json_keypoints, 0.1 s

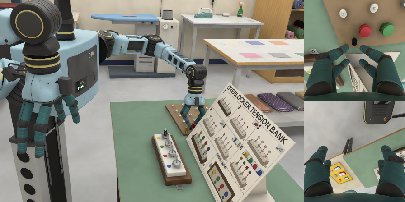R 260 -397 348, 0 0 -100, 0 100 0, 112, tips 19 -66 131, 19 66 131, -19 66 131, -19 -66 131. L 485 251 59, 7 -20 -98, 93 36 0, 21, tips 18 19 131, 19 -19 131, -19 -19 131, -19 19 131. Base. Camera 578 -807 660, -23 87 -44, 96 28 5
{"right": {"points": [259.9, -397.1, 468.4, 259.7, -462.8, 348.3, 259.6, -331.1, 348.4], "thumb": [18.6, -65.8, 131.2], "index": [18.6, 65.7, 131.2], "middle": [-18.6, 65.7, 131.2], "ring": [-18.6, -65.7, 131.2]}, "left": {"points": [476.0, 274.3, 176.4, 504.3, 258.1, 59.0, 465.7, 243.1, 59.1], "thumb": [18.4, 18.8, 131.0], "index": [18.6, -18.8, 130.9], "middle": [-18.6, -18.8, 130.7], "ring": [-18.6, 18.9, 130.8]}, "base": [0.0, 0.0, 0.000]}

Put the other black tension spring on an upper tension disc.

{"right": {"points": [259.7, -397.4, 468.3, 259.7, -463.0, 348.1, 259.6, -331.3, 348.5]}, "left": {"points": [475.9, 273.3, 165.0, 504.4, 258.2, 47.6, 465.5, 243.0, 47.5], "thumb": [18.4, 19.3, 131.0], "index": [18.6, -18.9, 130.6], "middle": [-18.6, -18.2, 130.3], "ring": [-18.6, 18.6, 130.6]}, "base": [-0.1, 0.0, 0.000]}
